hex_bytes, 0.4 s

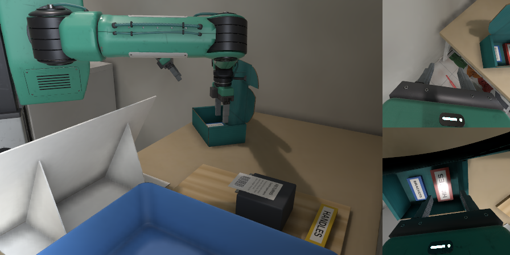R 117 414 1129, 0 100 0, 26 0 -97, 71. L -59 346 1485, 57 82 4, 5 1 -100, 60. Base. Camera 511, 0 38 93, 100 0 0

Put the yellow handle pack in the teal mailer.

771CEB6C57FA7F8631665800800800800800800737800800800
